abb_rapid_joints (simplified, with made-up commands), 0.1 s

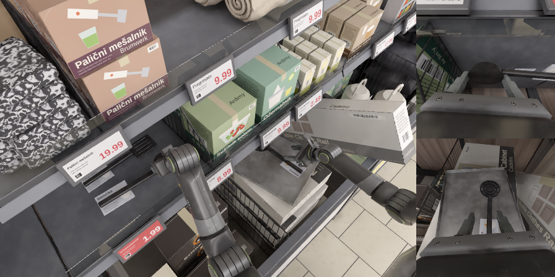R joints 13 21 72 30 -40 160, 619 -366 908, 71 7 -70, 18 -98 9, 50. L joints 57 2 70 0 -89 8, 765 136 1224, 61 -1 -80, 7 100 5, 78. Torso joints 915. Camera 271 322 2039, 47 -34 -81, -65 -76 -6
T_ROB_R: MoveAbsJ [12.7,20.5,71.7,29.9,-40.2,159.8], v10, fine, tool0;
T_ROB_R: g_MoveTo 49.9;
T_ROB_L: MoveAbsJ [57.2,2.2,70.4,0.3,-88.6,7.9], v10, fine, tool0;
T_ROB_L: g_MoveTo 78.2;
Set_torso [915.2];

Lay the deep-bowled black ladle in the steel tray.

T_ROB_R: MoveAbsJ [9.4,20.1,83.1,28.1,-45.1,155.3], v500, fine, tool0;
T_ROB_L: MoveAbsJ [52.4,0.9,81.3,-1.3,-89.6,-1.7], v500, fine, tool0;
T_ROB_L: g_MoveTo 68.3;
